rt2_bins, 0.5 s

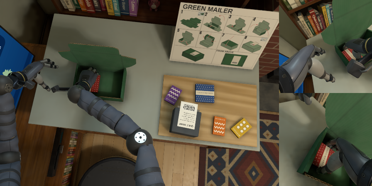R 626 156 180, 0 0 -100, 100 1 0, 87, tips 15 -3 124, 21 100 126, 4 99 125, -12 99 121, -28 97 106. L 604 295 288, -2 -34 -94, -100 7 0, 93, tips 15 8 124, 21 -98 126, 4 -102 126, -12 -103 122, -28 -100 105. Base. Camera 351 -127 1214, 24 3 -97, 11 -99 0

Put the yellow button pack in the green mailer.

0 128 128 128 128 128 128 1 128 121 127 128 131 127 128 132 128 128 132 128 128 133 125 128 128 128 128 128 128 6 128 128 128 128 128 128 128 128 128 128 128 128 128 128 128 128 128 128
